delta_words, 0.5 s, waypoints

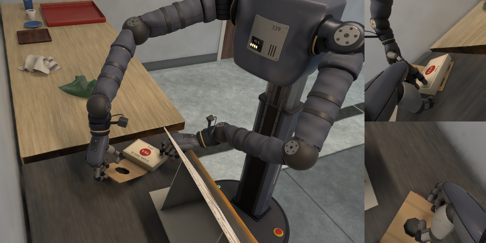R -166 793 790, 40 90 17, -45 36 -82, 27, tips 16 18 107, 16 76 107, 6 44 74, -10 40 66, -22 39 60. L 8 829 920, -48 88 -3, 88 48 6, 18, tips 15 -24 124, 15 -69 125, 6 -44 74, -10 -41 66, -21 -39 59. Camera 1639, 4 59 81, 100 -7 0

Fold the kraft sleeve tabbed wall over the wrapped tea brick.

R right 12 up 30 away 18 tipaway 0 close 2t500500500i501496499m500500500r500500500l500500500 L right 2 down 10 near 2 tipright 2 close 15t500500500i501511499m500500500r500500500l500500501
